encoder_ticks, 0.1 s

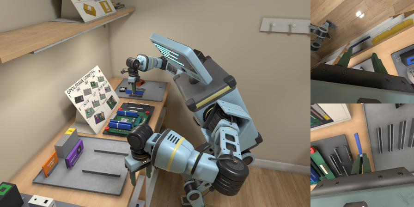R joints 123 74 -77 112 -85 102 -123, 450 -402 91, -1 -1 -100, -32 -95 1, 5. L joints 143 74 -97 109 -81 99 -27, 459 411 111, 0 0 -100, 89 46 0, 58. Torso joints 315. Base. Camera 492 1002 786, -12 -86 -50, -99 13 2
3445,2894,1169,3326,1078,3210,647,5,3674,2887,939,3289,1124,3176,1743,58,315,0,0,2048

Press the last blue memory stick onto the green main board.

3441,2797,1179,3336,1087,3214,761,0,3686,2887,924,3289,1126,3170,1742,58,316,0,0,2048
